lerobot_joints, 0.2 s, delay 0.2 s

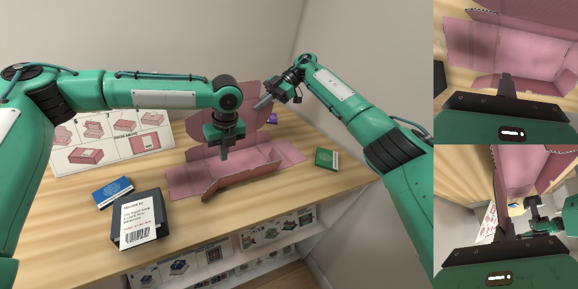R joints 85 21 -65 47 -52 99 -79, 721 -97 184, -35 76 -54, -91 -41 1, 3. L joints 104 20 -97 101 101 -85 103, 542 12 104, 4 0 -100, 41 -91 1, 0. Torso joints 547. Base. Camera 141 6 488, 76 5 -64, 7 -100 0
{"right_j1.pos": 84.7, "right_j2.pos": 21.2, "right_j3.pos": -64.7, "right_j4.pos": 47.4, "right_j5.pos": -51.8, "right_j6.pos": 98.9, "right_j7.pos": -79.2, "right_grip.pos": 2, "left_j1.pos": 104.5, "left_j2.pos": 20.3, "left_j3.pos": -97.4, "left_j4.pos": 100.8, "left_j5.pos": 100.6, "left_j6.pos": -85.0, "left_j7.pos": 103.4, "left_grip.pos": 0, "t1.pos": 547.2, "forward.pos": 0.0, "left.pos": 0.0, "turn_left.pos": 0.0}

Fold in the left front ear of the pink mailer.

{"right_j1.pos": 84.8, "right_j2.pos": 21.0, "right_j3.pos": -65.2, "right_j4.pos": 47.2, "right_j5.pos": -52.5, "right_j6.pos": 99.2, "right_j7.pos": -79.2, "right_grip.pos": 0, "left_j1.pos": 106.0, "left_j2.pos": 21.3, "left_j3.pos": -95.4, "left_j4.pos": 114.2, "left_j5.pos": 103.5, "left_j6.pos": -84.2, "left_j7.pos": 115.5, "left_grip.pos": 0, "t1.pos": 545.9, "forward.pos": 0.0, "left.pos": 0.0, "turn_left.pos": 0.0}
